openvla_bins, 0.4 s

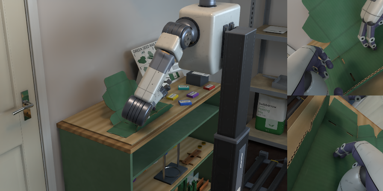R 24 88 2111, 5 91 41, -68 33 -66, 89, tips 15 -3 124, 24 97 125, 6 105 124, -10 40 66, -22 39 59. L -19 102 1927, -8 85 53, 76 39 -52, 26, tips 16 -18 107, 16 -75 108, 6 -44 75, -10 -41 66, -21 -39 60. Base. Camera 903, 0 -93 -38

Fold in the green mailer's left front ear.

128 128 128 128 128 128 195 128 128 128 128 128 128 128 122 127 128 128 128 128 128 128 114 145 102 151 123 101 69 128 128 128 128 128 128 128 128 128 128 128 128 128 128 128 128 128 128
